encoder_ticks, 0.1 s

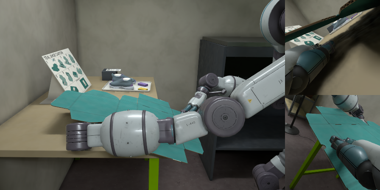R joints 7 24 4 130 55 -67 -39, 459 -187 720, 13 17 -98, 62 76 21, 35, tips 72 128 92, 38 177 119, 6 189 126. L joints 77 10 -12 35 79 -76 -90, 915 104 719, 10 -42 -90, -21 88 -43, 35, tips 72 -128 91, 37 -177 120, 6 -189 125. Torso joints 434. Base. Camera 636 968 1217, 7 -95 -29, -100 -8 1
2124,2325,2088,3523,2679,1282,1602,35,72,128,92,38,177,119,6,189,126,2924,2159,1909,2447,2944,1183,1021,35,72,-128,91,37,-177,120,6,-189,125,434,0,0,2048

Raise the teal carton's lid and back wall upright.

2126,2330,2092,3541,2679,1271,1619,34,73,128,92,38,177,119,6,187,127,2922,2156,1915,2448,2951,1183,1017,35,72,-128,92,38,-176,120,6,-189,126,434,0,0,2048
